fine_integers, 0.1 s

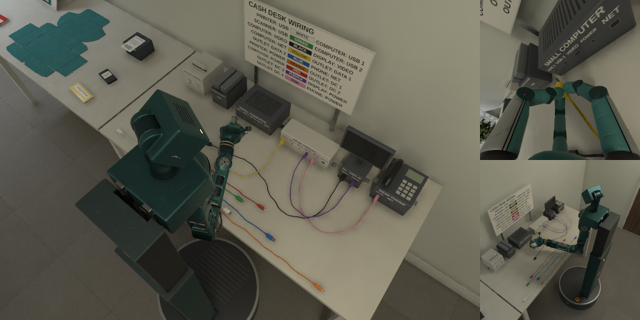R 539 233 89, 79 41 -45, -39 -23 -89, 4, tips 0 -2 145, 13 7 151, -12 7 150. Base. Camera -162 -403 1292, 40 35 -85, 63 -77 -3
53853,23251,8853,-18160,10772,-6935,379,0,-166,14479,1257,726,15057,-1248,720,15046,0,0,0

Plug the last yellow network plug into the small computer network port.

53937,19616,8907,-17674,12626,-7457,429,0,7,14395,-1542,-374,13058,1551,-379,13048,-1,0,0
